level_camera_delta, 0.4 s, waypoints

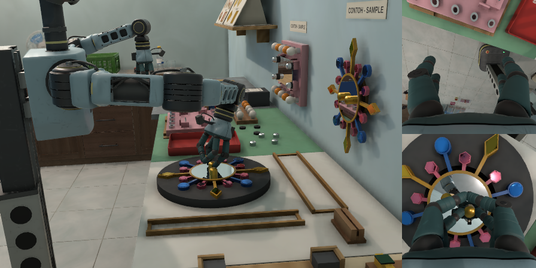R 3 428 1121, -36 91 -23, -53 0 85, 0, tips 19 -7 125, 19 2 123, -19 17 130, -19 -15 130. L -243 261 1649, 0 100 0, 34 0 -94, 112, tips 19 66 131, 19 -66 131, -19 -66 131, -19 66 131. Base. Camera 488, -1 29 96, 100 4 0

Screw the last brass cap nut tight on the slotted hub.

R500499501500504500504t500492504i500511505m500491497r500508498 L499500501500500500500 B500500500
